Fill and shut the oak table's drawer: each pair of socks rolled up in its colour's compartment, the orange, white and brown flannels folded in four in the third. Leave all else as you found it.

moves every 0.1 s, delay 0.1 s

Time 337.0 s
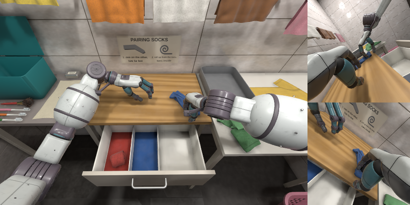C547 R543635355500600507491493599043t521527653i530590655m506591655e651577274 L488627376550586500414550499036t521470653i530414654m506414654e401627281 E500548

R498503488504503501500
R499503489506502500500
R499503489507502500500m500498500
R499502491505502500500
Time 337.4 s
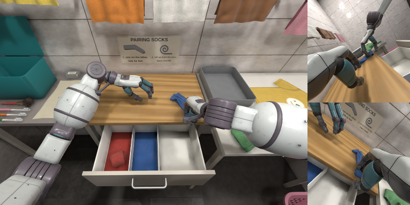C547 R543636350499599515495485599043t521527653i530590655m506590655e652579270 L488627376550586500414550499036t521470653i530414654m506414654e401627281 E500548

hold
R499501499
R499501500500500501500
hold
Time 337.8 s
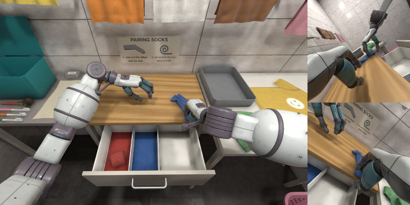C547 R542636349499599517496483598042t521527653i530590655m506589655e652580269 L488627376550586500414550499036t521470653i530414654m506414654e401627281 E500548

hold
R500502498503500500500
R499504495508501500500
R499505493511501500500
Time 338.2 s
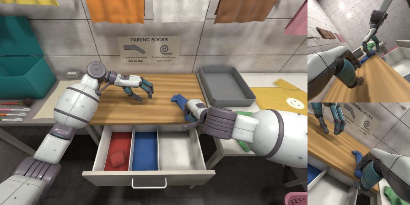C547 R542636349499598520496480598042t521527653i530590655m506589655e652581268 L488627376550586500414550499036t521470653i530414654m506414654e401627281 E500548

R499504492512501500500m500499499
R500503493513501500500
R500503493513501501500
R500504494513501501500
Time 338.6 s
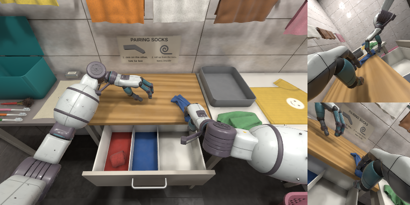C547 R542637347499593537498463593042t521527653i530590655m506589654e653586262 L488627376550586500414550499036t521470653i530414654m506414654e401627281 E500548

R499504494513501500500
R499504494513501500500
R499505495512501500500
R499506495512500500500m500500501
